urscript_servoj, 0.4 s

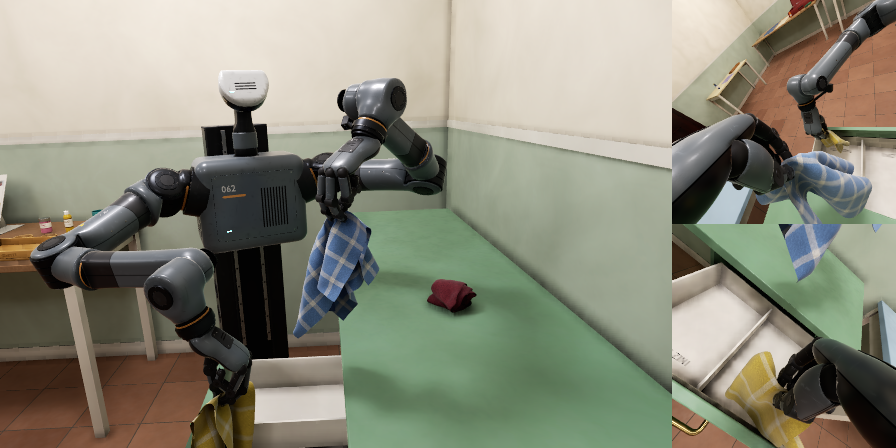R joints 46 58 -45 106 81 -75 -20, 555 -174 850, -9 -24 -97, 34 91 -26, 0, tips 18 40 123, 25 60 123, 6 52 125, -14 42 57. L joints 74 57 -33 106 99 -85 0, 546 70 1148, 0 0 -100, -41 91 0, 0, tips 18 -45 122, 25 -65 123, 6 -54 125, -14 -43 57. Torso joints 588. Base. Camera 1271 -226 1338, -90 35 -26, 37 93 -4
servoj([0.7997, 1.0172, -0.7928, 1.8527, 1.4091, -1.3044, -0.3556]) # right
rq_move(255) # right
set_thumb([0.018, 0.040, 0.123]) # right
set_index([0.025, 0.060, 0.123]) # right
set_middle([0.006, 0.052, 0.125]) # right
set_ring([-0.014, 0.042, 0.057]) # right
servoj([1.2845, 0.9950, -0.5787, 1.8525, 1.7328, -1.4885, -0.0003]) # left
rq_move(255) # left
set_thumb([0.018, -0.045, 0.122]) # left
set_index([0.025, -0.065, 0.123]) # left
set_middle([0.006, -0.054, 0.125]) # left
set_ring([-0.014, -0.043, 0.057]) # left
set_torso([0.588])
set_base([0.000, 0.000, 0.0000])

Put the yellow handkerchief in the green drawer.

servoj([0.7872, 0.8909, -0.9068, 1.7353, 1.2708, -1.2418, -0.3565]) # right
set_thumb([0.018, 0.048, 0.120]) # right
set_index([0.025, 0.058, 0.123]) # right
set_middle([0.006, 0.045, 0.121]) # right
set_ring([-0.013, 0.042, 0.057]) # right
set_thumb([0.018, -0.053, 0.119]) # left
set_index([0.025, -0.065, 0.124]) # left
set_middle([0.006, -0.045, 0.121]) # left
set_ring([-0.013, -0.042, 0.057]) # left
set_base([0.000, 0.000, -0.0002])
